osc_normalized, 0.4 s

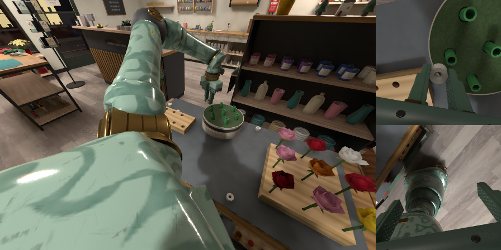R 354 -210 302, 0 0 -100, 0 -100 0, 110. L 409 590 152, -1 2 -100, 24 -97 -2, 24. Base. Head 70 43. Camera 102 78 511, 25 69 -68, 94 -34 0

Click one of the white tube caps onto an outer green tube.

[0.000, 0.000, 0.000, 0.000, 0.000, 0.000, -1.00, 0.096, -0.076, 0.058, -0.005, 0.015, -0.118, 0.98, 0.000, 0.000, 0.000, 0.000, 0.000]
